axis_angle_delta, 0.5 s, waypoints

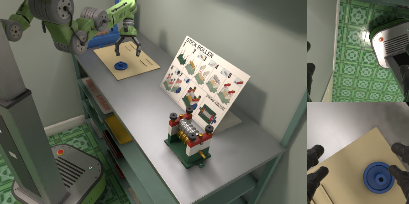R 502 -216 122, -44 -22 -87, -45 89 0, 93, tips 18 -55 146, 18 55 147, -18 55 147, -18 -55 147. L 419 257 161, 0 0 -100, -38 -92 0, 126, tips 18 74 147, 18 -74 147, -18 -74 147, -18 74 147. Base. Camera -535 -936 809, 68 36 -63, 48 -88 2

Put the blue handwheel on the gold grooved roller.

right position: 1.1 2.9 -1.1; rotation: -0.10 0.08 0.99 43.8; gripper: 9.4; thumb: 0.0 0.0 0.0; index: 0.0 0.0 0.0; middle: 0.0 0.0 0.0; ring: 0.0 0.0 0.0
left position: 0.0 0.0 0.0
base: 0.0 0.0 0.0
